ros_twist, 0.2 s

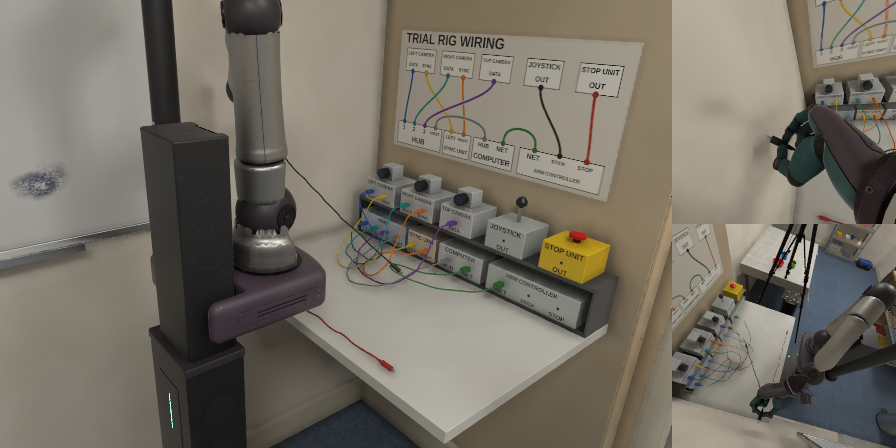R 304 435 412, 7 78 -62, 100 -9 0, 0, tips 19 35 106, 19 56 108, 7 45 63, -10 43 56, -22 42 51. Base. Camera -447 -806 683, 60 71 -36, 77 -64 4

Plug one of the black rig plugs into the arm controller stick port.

twist: {linear: {x: 0.002, y: -0.001, z: -0.004}, angular: {x: 0.00, y: 0.00, z: 0.00}}
gripper: {position: 0.000}
thumb: {thumb_x: 0.000, thumb_y: 0.000, thumb_z: 0.000}
index: {index_x: 0.000, index_y: 0.000, index_z: 0.000}
middle: {middle_x: 0.000, middle_y: 0.000, middle_z: 0.000}
ring: {ring_x: 0.000, ring_y: 0.000, ring_z: 0.000}
little: {little_x: 0.000, little_y: 0.000, little_z: 0.000}
cmd_vel: {linear: {x: 0.000, y: 0.000}, angular: {z: 0.00}}
